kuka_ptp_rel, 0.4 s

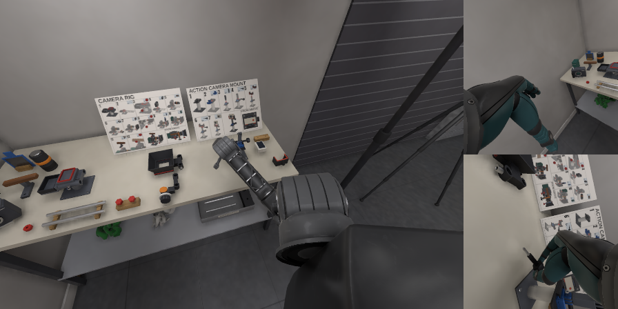R joints -15 15 51 112 -7 -73 -10, 241 -723 912, -37 -41 -83, 73 -68 1, 9, tips 15 31 124, 15 64 126, 6 44 63, -10 42 56. L joints 79 24 -47 93 47 -94 48, 632 81 1276, 13 -15 -98, -99 5 -14, 96, tips 15 12 123, 21 -106 124, 4 -106 125, -13 -107 122. Torso joints 404. Base. Head -86 46. Camera 166 -80 1570, 5 -69 -72, -100 -7 0

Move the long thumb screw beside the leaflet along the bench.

R: PTP_REL {A1 -21.93, A2 -6.32, A3 -3.73, A4 10.25, A5 11.35, A6 23.49, A7 -1.88}
R: GRIP(0.0)
L: PTP_REL {A1 0.02, A2 -0.07, A3 -0.03, A4 -0.12, A5 -0.06, A6 0.10, A7 -0.02}
